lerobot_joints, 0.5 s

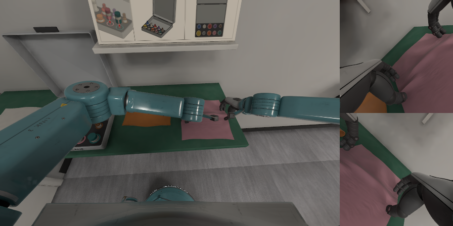R joints 103 64 -118 120 -144 52 -101, 509 -277 25, 1 1 -100, 100 4 1, 42, tips 15 20 124, 21 76 125, 4 78 125. L joints 86 0 -98 93 37 -89 100, 491 -79 28, 1 0 -100, -100 -4 -1, 43, tips 15 -19 124, 21 -77 125, 4 -79 125. Torso joints 226. Base. Camera 175 0 490, 59 0 -81, 0 -100 0
{"right_j1.pos": 102.6, "right_j2.pos": 63.8, "right_j3.pos": -117.7, "right_j4.pos": 120.1, "right_j5.pos": -144.4, "right_j6.pos": 51.6, "right_j7.pos": -101.3, "right_grip.pos": 44, "right_thumb_x.pos": 15.3, "right_thumb_y.pos": 20.1, "right_thumb_z.pos": 124.0, "right_index_x.pos": 21.3, "right_index_y.pos": 76.3, "right_index_z.pos": 124.7, "right_middle_x.pos": 4.3, "right_middle_y.pos": 77.8, "right_middle_z.pos": 124.8, "left_j1.pos": 86.1, "left_j2.pos": -0.5, "left_j3.pos": -97.6, "left_j4.pos": 92.8, "left_j5.pos": 36.8, "left_j6.pos": -89.3, "left_j7.pos": 99.9, "left_grip.pos": 45, "left_thumb_x.pos": 15.4, "left_thumb_y.pos": -19.4, "left_thumb_z.pos": 124.2, "left_index_x.pos": 21.0, "left_index_y.pos": -77.0, "left_index_z.pos": 125.2, "left_middle_x.pos": 4.1, "left_middle_y.pos": -78.6, "left_middle_z.pos": 125.0, "t1.pos": 226.3, "forward.pos": 0.0, "left.pos": 0.0, "turn_left.pos": 0.0}

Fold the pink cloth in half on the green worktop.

{"right_j1.pos": 101.4, "right_j2.pos": 63.5, "right_j3.pos": -117.7, "right_j4.pos": 119.6, "right_j5.pos": -145.8, "right_j6.pos": 51.2, "right_j7.pos": -100.5, "right_grip.pos": 49, "right_thumb_x.pos": 15.5, "right_thumb_y.pos": 16.0, "right_thumb_z.pos": 124.2, "right_index_x.pos": 21.3, "right_index_y.pos": 77.5, "right_index_z.pos": 125.9, "right_middle_x.pos": 4.3, "right_middle_y.pos": 76.8, "right_middle_z.pos": 124.7, "left_j1.pos": 85.0, "left_j2.pos": -0.8, "left_j3.pos": -98.3, "left_j4.pos": 92.4, "left_j5.pos": 35.7, "left_j6.pos": -89.0, "left_j7.pos": 100.5, "left_grip.pos": 49, "left_thumb_x.pos": 15.4, "left_thumb_y.pos": -15.4, "left_thumb_z.pos": 123.9, "left_index_x.pos": 21.0, "left_index_y.pos": -78.1, "left_index_z.pos": 125.9, "left_middle_x.pos": 3.8, "left_middle_y.pos": -77.3, "left_middle_z.pos": 124.9, "t1.pos": 226.3, "forward.pos": 0.0, "left.pos": 0.3, "turn_left.pos": 0.0}
